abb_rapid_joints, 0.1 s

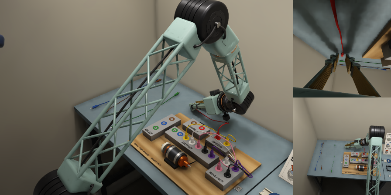R joints 92 47 105 80 57 33, 280 -814 33, 82 -15 -55, 18 98 0, 30. Torso joints 28. Camera -551 133 897, 67 -51 -55, -62 -78 -4
MoveAbsJ [92.1,47.0,105.4,79.8,57.0,32.9], vmax, fine, tool0;
g_MoveTo 30.3;
Set_torso [27.6];

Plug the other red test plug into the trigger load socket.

MoveAbsJ [92.0,47.7,105.3,80.4,57.4,32.1], vmax, fine, tool0;
